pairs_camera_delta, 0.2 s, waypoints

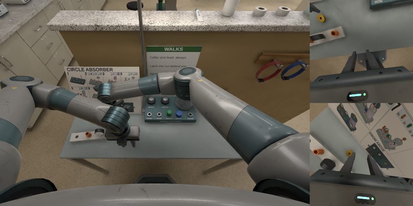R -248 61 791, -17 40 90, 75 -55 38, 48. L -127 202 639, -1 57 82, 100 0 0, 39. Base. Head 0 55. Camera 749, 0 -57 -82

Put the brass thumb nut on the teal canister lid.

R: position x=-42 y=+41 z=-4 rotation rx=+0.5 ry=-2.1 rz=-2.2 | L: position x=+0 y=+0 z=+0 rotation rx=+0.1 ry=+0.1 rz=+0.2 | base forward=-1 left=-1 turn_left=+0.0
